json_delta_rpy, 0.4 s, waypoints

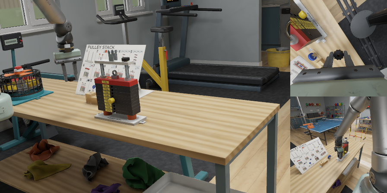R 402 -118 973, 1 0 -100, -87 49 -1, 33. Base. Camera -536 -1310 1294, 74 61 -28, 61 -78 -9

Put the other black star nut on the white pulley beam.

{"arm": {"position": {"x": 24.9, "y": -34.7, "z": 79.3}, "rotation": {"roll": -0.1, "pitch": 0.0, "yaw": 29.4}, "grip": 0.00}, "base": {"forward": 0.0, "left": -0.2, "turn_left": 0.0}}
